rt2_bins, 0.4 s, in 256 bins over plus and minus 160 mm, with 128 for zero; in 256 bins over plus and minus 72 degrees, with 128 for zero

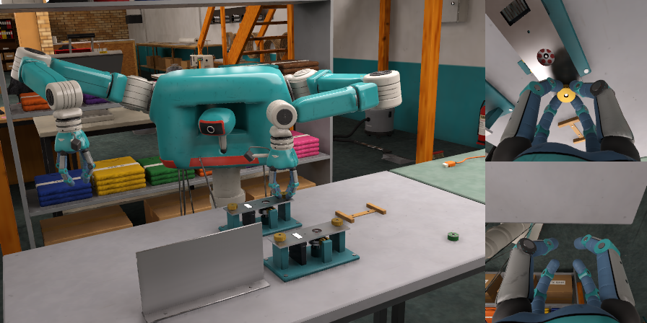R 419 -365 165, 0 1 -100, -32 -95 -1, 34, tips 0 -24 123, 24 0 123, 0 24 123, -24 0 123. L 383 164 85, -1 0 -100, -74 -68 1, 20, tips 0 16 123, 15 0 123, 0 -17 123, -18 0 123. Camera 1581 59 522, -96 0 -28, 1 100 -5

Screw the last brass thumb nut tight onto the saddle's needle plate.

0 128 128 128 128 128 128 186 128 128 128 128 128 128 128 128 128 128 128 128 128 128 128 127 127 39 247 128 128 128 128 128 128 128 128 128 128 128 129
